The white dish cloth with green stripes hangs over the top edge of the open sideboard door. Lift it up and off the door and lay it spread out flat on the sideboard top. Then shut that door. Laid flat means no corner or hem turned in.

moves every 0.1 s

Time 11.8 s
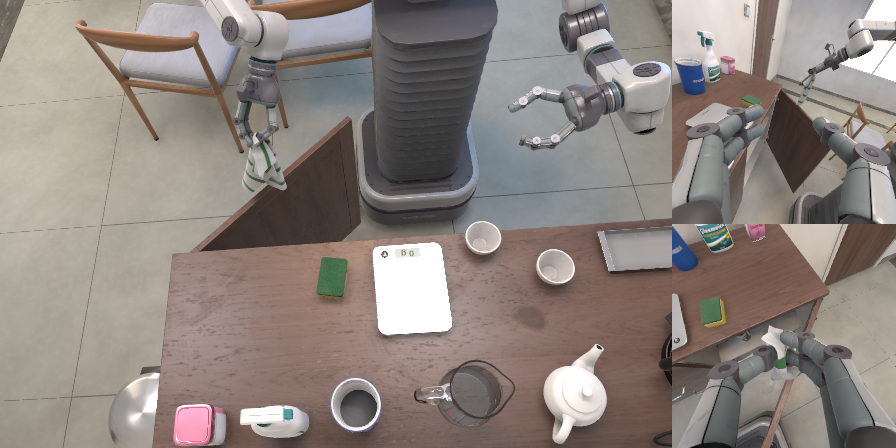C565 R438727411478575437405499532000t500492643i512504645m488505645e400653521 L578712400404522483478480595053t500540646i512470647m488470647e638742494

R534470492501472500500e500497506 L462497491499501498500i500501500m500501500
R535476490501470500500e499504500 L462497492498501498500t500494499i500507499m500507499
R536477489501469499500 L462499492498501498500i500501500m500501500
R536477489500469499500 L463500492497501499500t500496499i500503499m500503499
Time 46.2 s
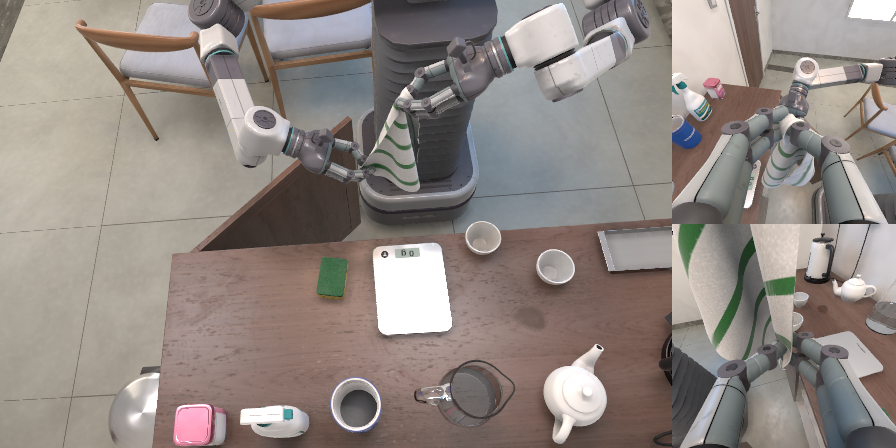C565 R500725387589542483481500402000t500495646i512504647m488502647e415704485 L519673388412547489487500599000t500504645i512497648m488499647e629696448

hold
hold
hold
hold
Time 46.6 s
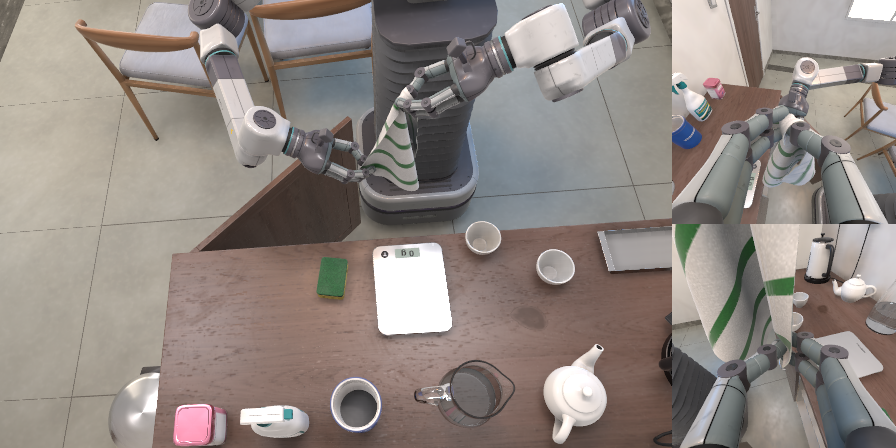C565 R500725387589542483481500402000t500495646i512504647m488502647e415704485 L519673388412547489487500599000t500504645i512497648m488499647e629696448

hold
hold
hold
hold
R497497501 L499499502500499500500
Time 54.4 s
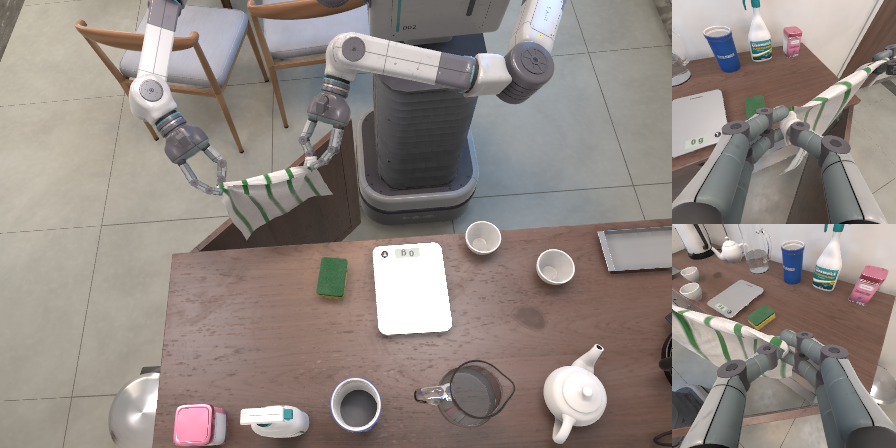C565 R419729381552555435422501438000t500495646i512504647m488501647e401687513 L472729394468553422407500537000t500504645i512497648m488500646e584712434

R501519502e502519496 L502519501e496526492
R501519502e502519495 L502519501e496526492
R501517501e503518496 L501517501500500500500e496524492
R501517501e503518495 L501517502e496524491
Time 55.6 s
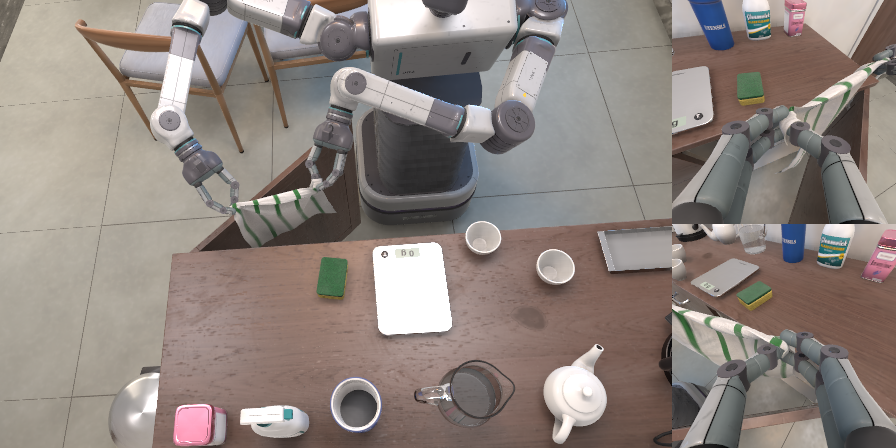C565 R419753381552556435422501438000t500495646i512504647m488501647e407709513 L472753394469554422407500537000t500504645i512497648m488500646e581744422

R501506502e504518497 L501507502499499500500e494520492
R501501503e502511497 L501502503e496511496
R501496503 L501497503499500500500
L501497503
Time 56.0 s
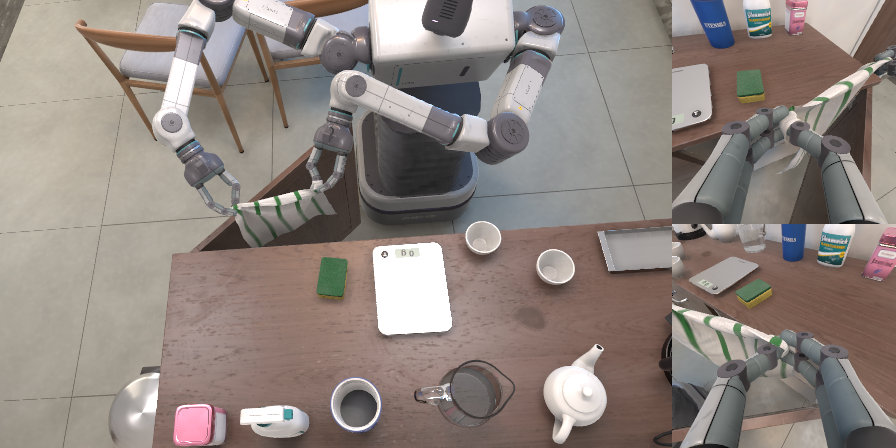C565 R419755382552555435422500438000t500495646i512504647m488501647e409713514 L472755395469553421407500537000t500504645i512497648m488500646e579749420

hold
R501502500500500500500
hold
hold
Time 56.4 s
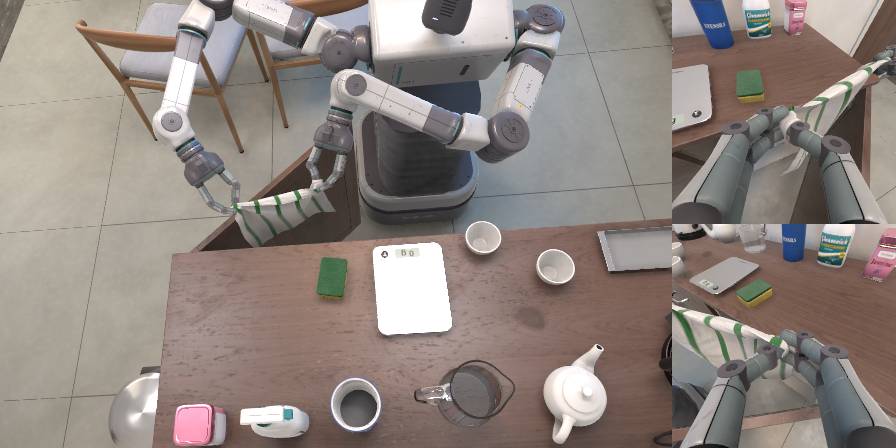C565 R419755382552555435422500438000t500495646i512504647m488501647e409713514 L472755395469553421407500537000t500504645i512497648m488500646e579749420

R501499501
L501499502
hold
hold
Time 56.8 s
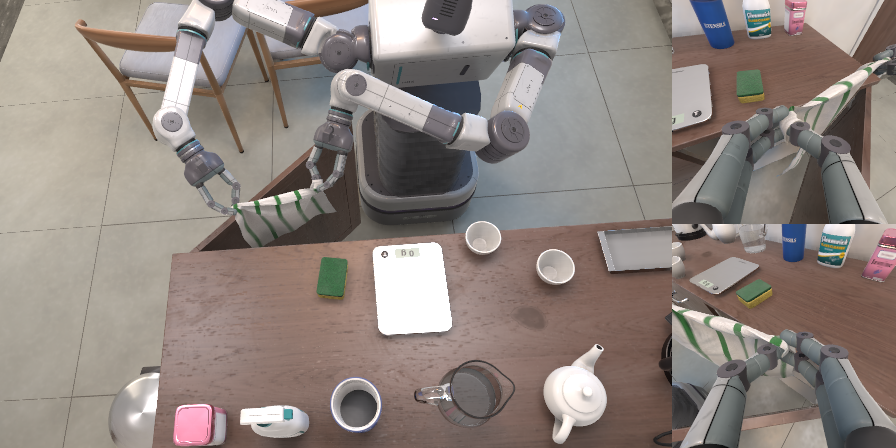C565 R419755382552555434422500438000t500495646i512504647m488501647e409713514 L472755395469553421407500537000t500504645i512497648m488500646e579749420

hold
hold
hold
hold
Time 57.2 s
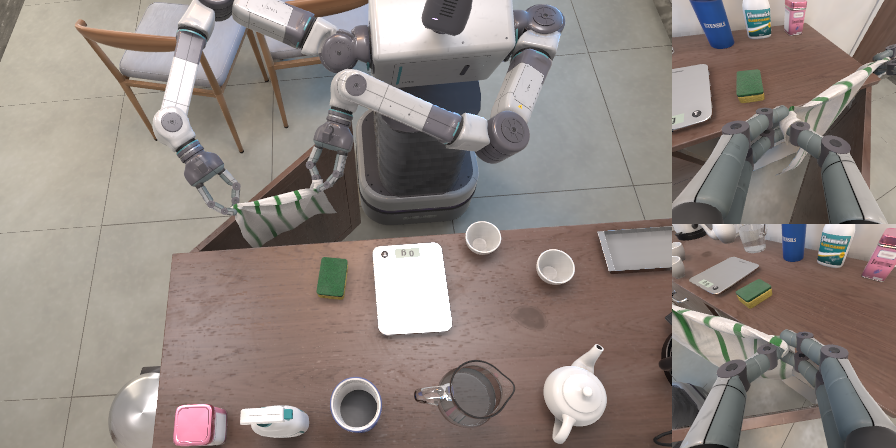C565 R419755382552555435422500438000t500495646i512504647m488501647e409713514 L472755395469553421407500537000t500504645i512497648m488500646e579749420

hold
hold
hold
hold
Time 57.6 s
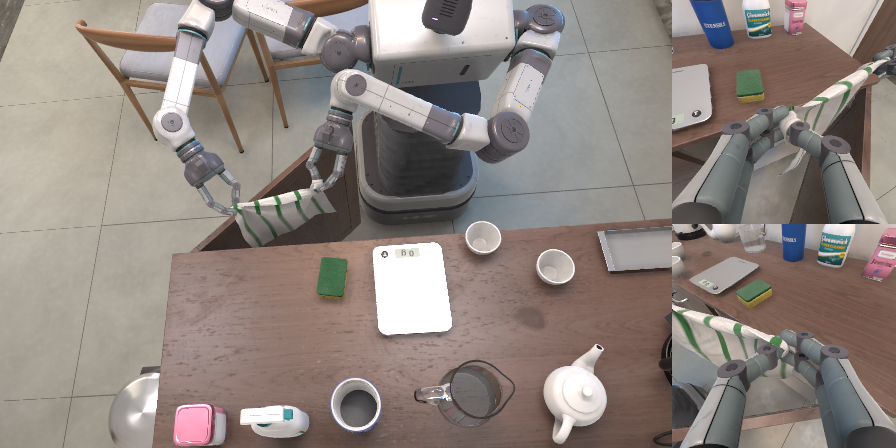C565 R419755382552555435422500438000t500495646i512504647m488501647e409713514 L472755395469553421407500537000t500504645i512497648m488500646e579749420

L501499501
hold
hold
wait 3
R500499501 L501499501
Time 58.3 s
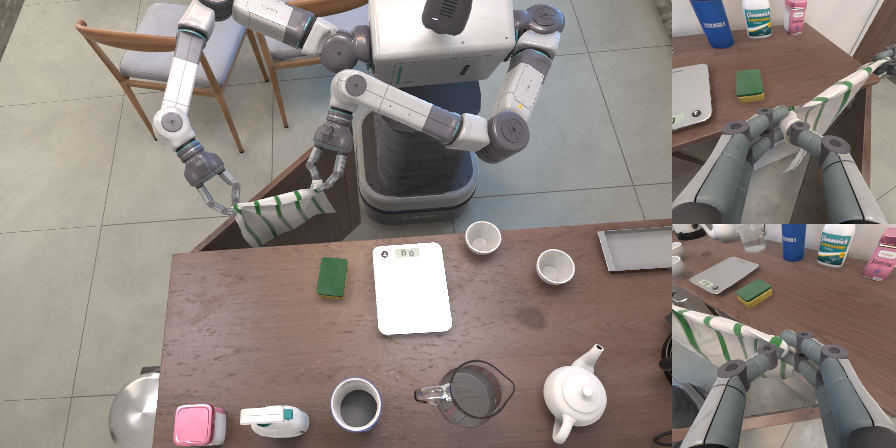C565 R419755382552555435422500438000t500495646i512504647m488501647e409713514 L472755395469553421407500537000t500504645i512497648m488500646e579749420

R498501502500501500500 L499501500500502500500
R494504502500503500500e497507499 L495504498499504500500e504498499
R489508502500506501500e495512501 L491509495499507501500e507494497
R485513501501509501500e495514502 L486514493499510501500e509493497
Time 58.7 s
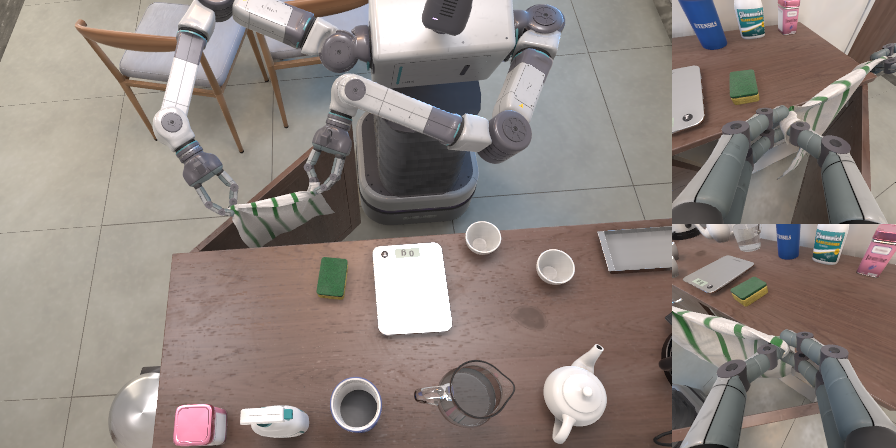C565 R416758382549555432419500441000t500495646i512504647m488501647e408715515 L470758394464552422409500542000t500504645i512497647m488500646e581748419

R481517501501511501500e495516502 L483518490499513501500e510493496
R479519499501512501500e494518501 L481520488499515501500e510492497
R481518493501511501500e493518495 L484517484499514502500e509499497
R486515487501509501500e492515487 L487513480498512502500
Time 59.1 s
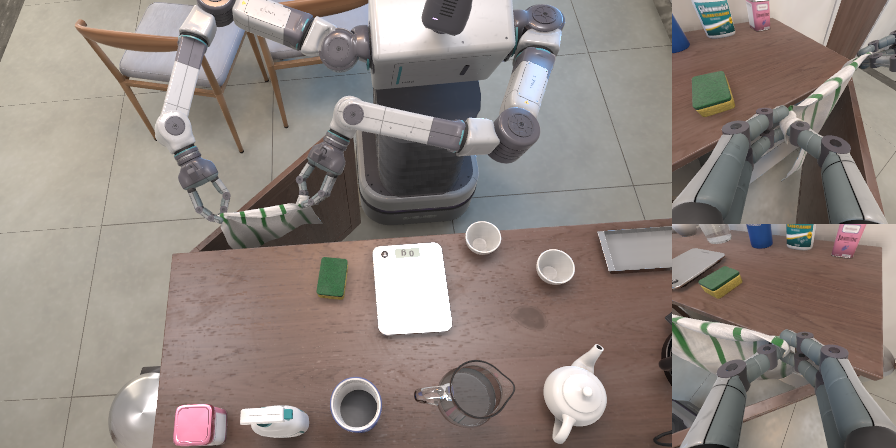C565 R409765382539556427412500453000t500495646i512504647m488501647e407722517 L462765389451551429417500557000t500503645i512497647m488499646e584745418

R492512479501507501500e491512478 L493511474498509502500
R497508472501506501500 L497507471497507502500
R500506467501505501500 L500504469497505503500
R502506465501504500500 L502504469497504503500
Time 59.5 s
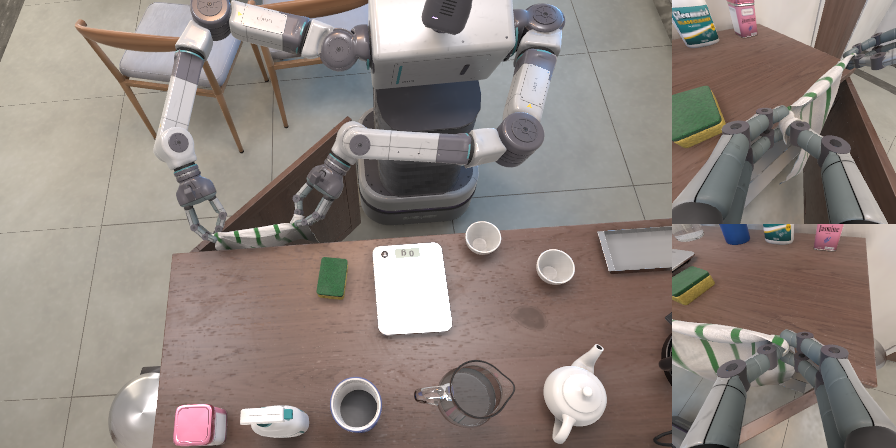C565 R405770370530558425407500462000t500495646i512504647m488501647e403725508 L458770377441546434425500567000t500503645i512497647m488499647e587748417

R503504464 L503503468497503502500
R505504464500502500500 L503503468497502502500
R506503464 L504502470498502503500
R506502465 L505502471498502503500
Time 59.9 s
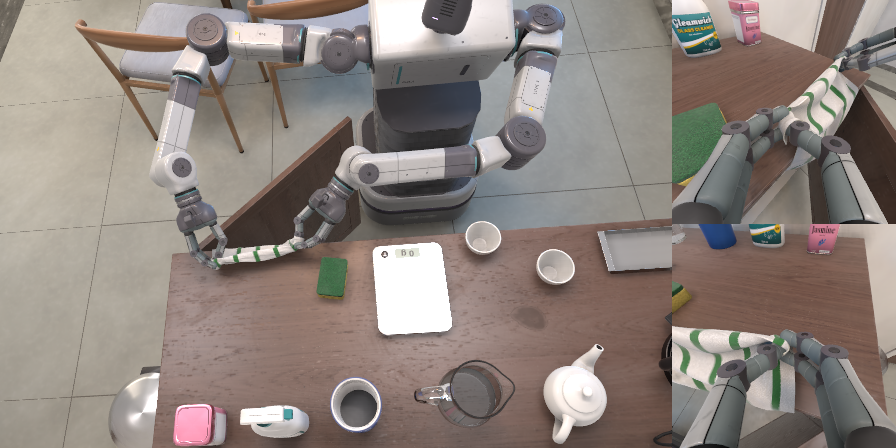C565 R405773354529559424406500465000t500495646i512504647m488501647e400733493 L459772363437542435428500569000t500503645i512497647m488499647e589751417

R506502465499500500500 L506501471497501502500
R506504466 L505502472497501502500
R506504465499501500500 L505501471497501502500
R506503465 L505502471497501503500
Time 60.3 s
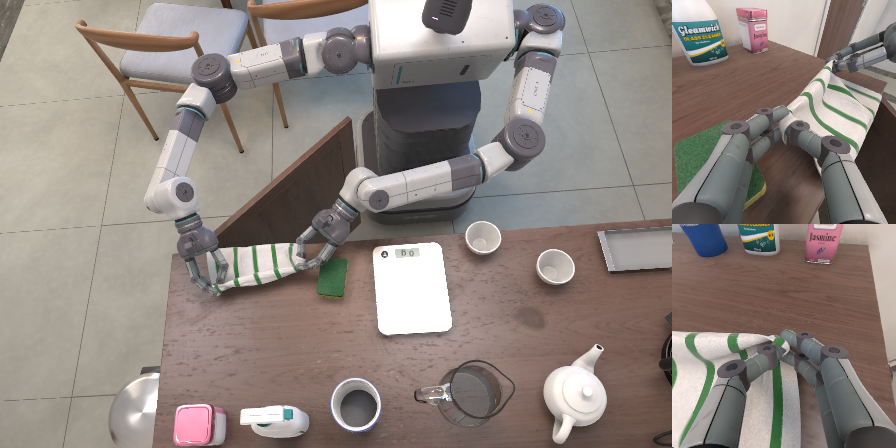C565 R407775338529558424406501465000t500495646i512504647m488501647e401752477 L460773350435538434429500570000t500503645i512497647m488499647e589752417

R506502466 L505501473
R506502469 L506501474498501502500
R506502472 L505500476497501502500
R505502474 L505502478497500502500
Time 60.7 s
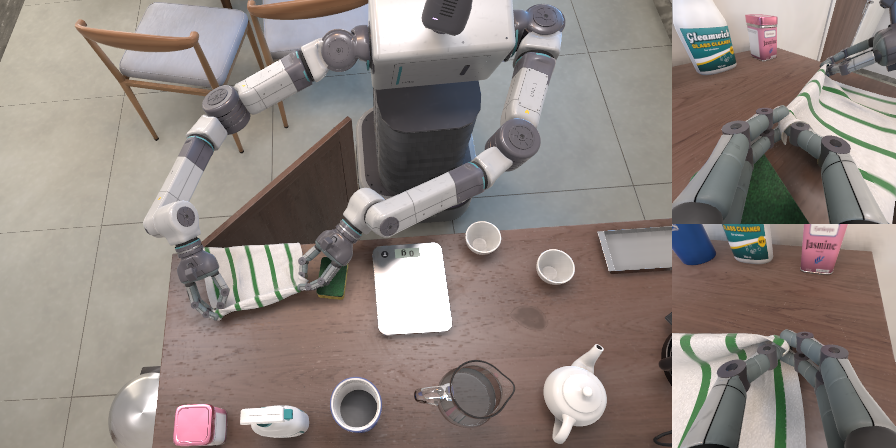C565 R408777326529558424406500465000t500495646i512504647m488501647e407763460 L461774339433535434430500571000t500503645i512497647m488499647e586753418

R505502475 L504501481498500502500
R504502477 L503501482498500502500
R504501481 L504500483498500502500
R503501485 L503500487
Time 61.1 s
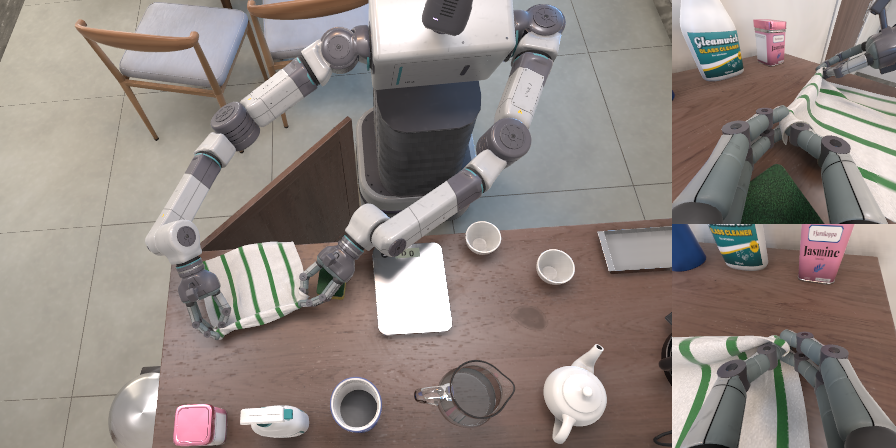C565 R410779314529558424406500465000t500495646i512504647m488501647e414764449 L462775329432531434430500572000t500503645i512497647m488499647e581754420

R503500489 L504499491499499501500
R502499493499500500500 L503499497
R501498497 L503498500499500501500
hold
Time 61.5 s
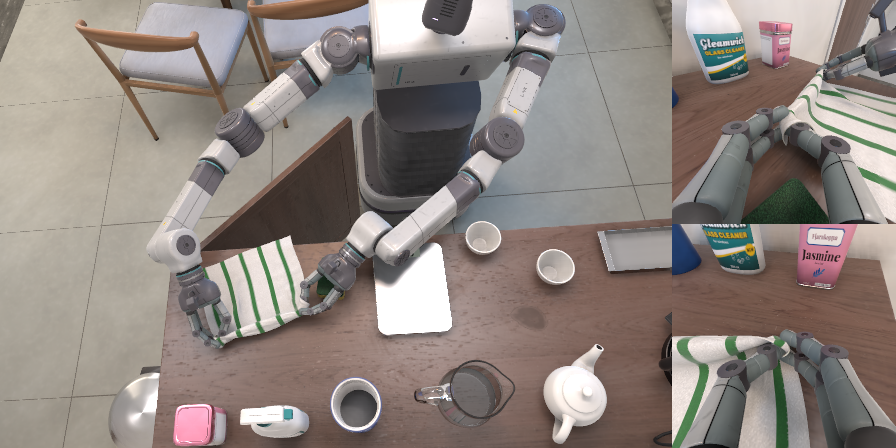C565 R410780310529557423406500465000t500495646i512504647m488501647e417764445 L462776325432530433430500571000t500503645i512497647m488499647e578755421

R501498502
hold
L502498505
hold
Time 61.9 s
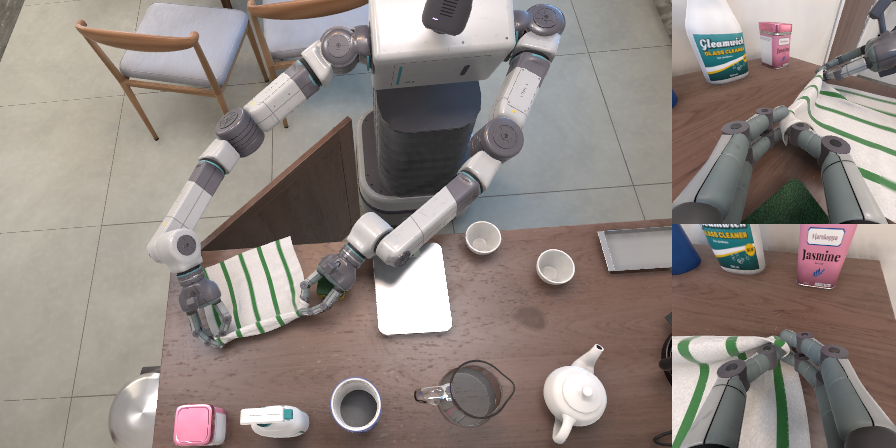C565 R410780310529557423406500465000t500495646i512504647m488501647e416765445 L462776325432530433430500571000t500503645i512497647m488499647e578755421

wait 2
Li500520489m500518490
Lt500486491i500513492m500511493
Lt500500498i500500497m500498498
Lt500509501i500492499m500490500
Lt500510502i500491500m500489501
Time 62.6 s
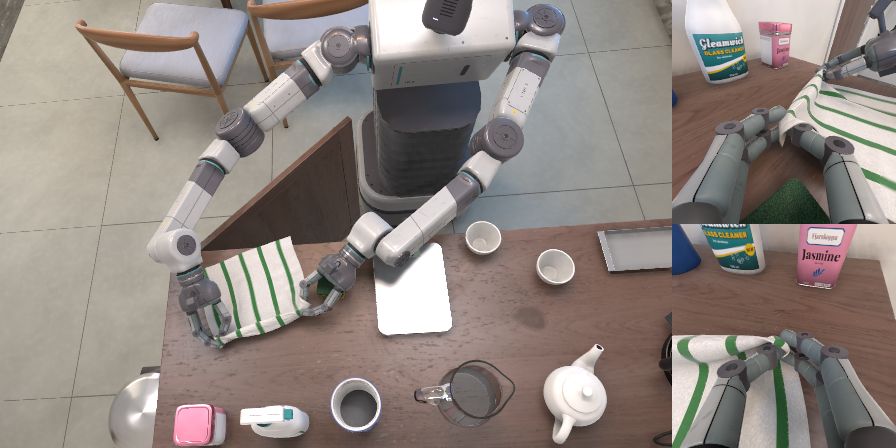C565 R410780310529557423406500465000t500495646i512504647m488501647e416765445 L462776325432529433430500571000t500507644i512493646m488494646e578755421

Lt500511502i500492500m500489501
Lt500505500i500496500m500495500
Lt500501500i500499500m500499500
Lt500502500i500497500m500497500
hold
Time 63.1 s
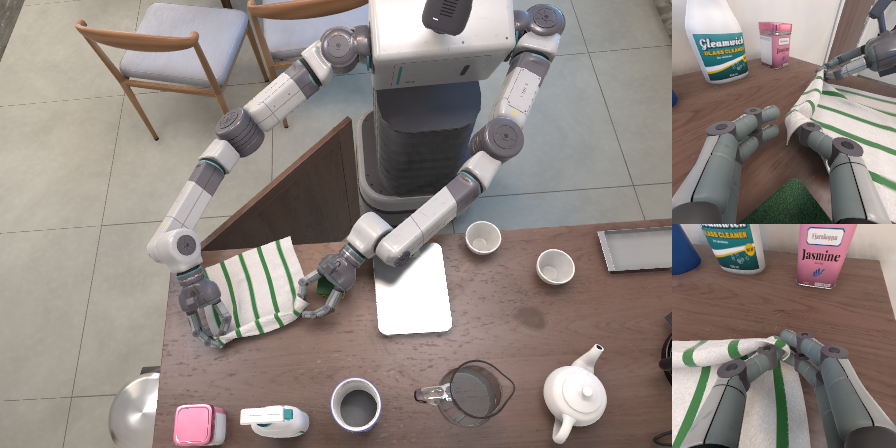C565 R410780310529557423406500465000t500495646i512504647m488501647e416765445 L462776325432529433430500571012t500515645i512486646m488486647e578755421

R500498501 L503497505t500503500i500496500m500497500
R500498500 L505496508t500505500i500495500m500496500
R500498498499501500500 L508495511500500499500t500503500i500497500
R499498496499502500500 L511495514501500499500t500506500i500494500m500494500
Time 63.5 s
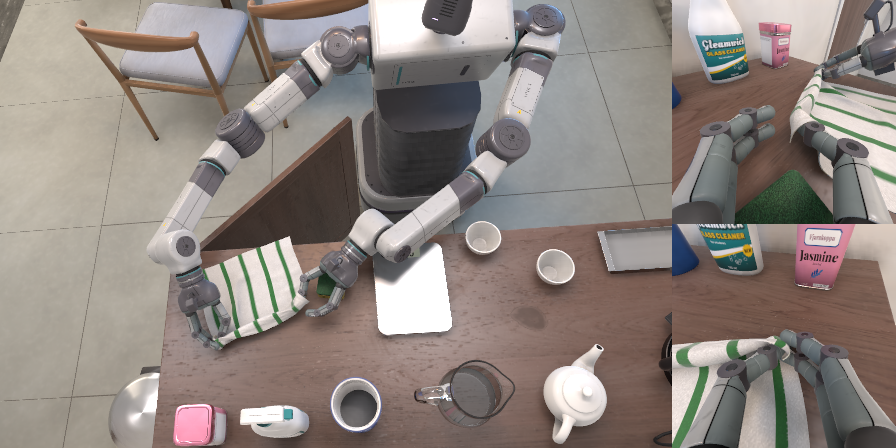C565 R410780309528557423406500465000t500495646i512504647m488501647e417765444 L463775327432530433430500571020t500519645i512482646m488483647e582755419

R498498495499502500500 L513494517502500499500t500503500i500497500m500497500
R497498493499503500500 L516492520502500498500t500507500i500493500m500493500
R497498492498503500500 L517488522502501498500t500503500i500497500m500497500
R496498491498503500500 L519484523503501497500t500507500i500493500m500493500
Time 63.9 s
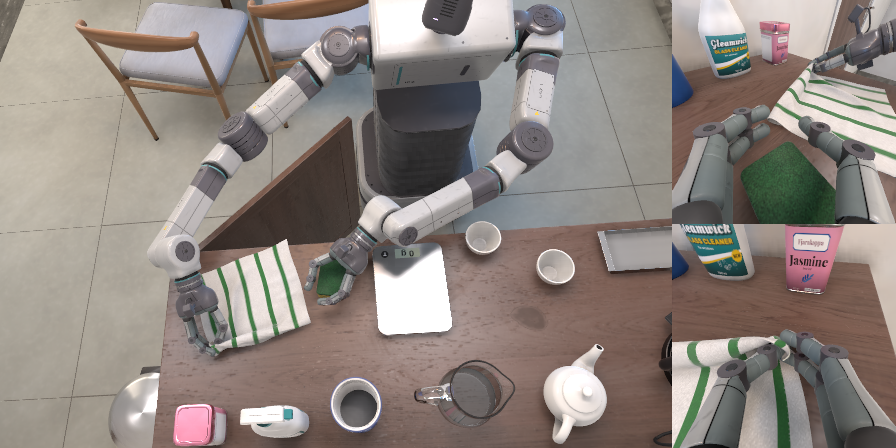C565 R407780305525555421405499469000t500495646i512504647m488501647e419764442 L470772334432533434430500572032t500525646i512476646m488476647e593753416

R496498491498503499500 L519482524503500497500t500503500i500497500m500497500
R496498490498503499500 L521479525504500496500t500507500i500493500m500493500
R495498491498504500500 L521477526504500496500t500502500i500497500m500497500
R496498492 L523474527504500496500t500506500i500493500m500493500
